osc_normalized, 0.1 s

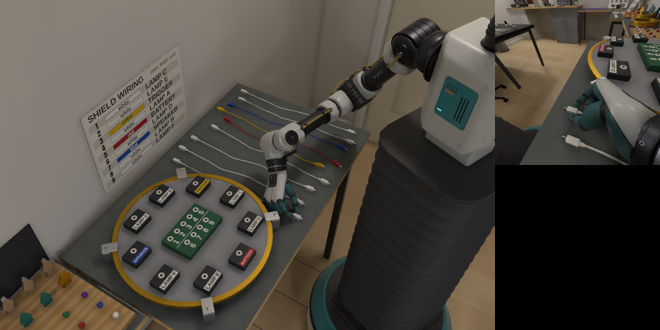R 331 -218 14, -25 57 -79, 91 41 1, 5, tips 16 31 125, 16 60 126, 7 43 73, -10 40 66, -22 39 60. Base. Camera 940 421 1142, -39 -57 -72, -82 57 0

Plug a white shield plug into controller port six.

[0.000, 0.000, 0.000, 0.000, 0.000, 0.000, 1.00, 0.000, 0.000, 0.000, 0.000, 0.000, 0.000, 0.000, 0.000, 0.000, 0.000, 0.000, 0.000, 0.000, 0.000, 0.000, 0.000, 0.000, 0.000]
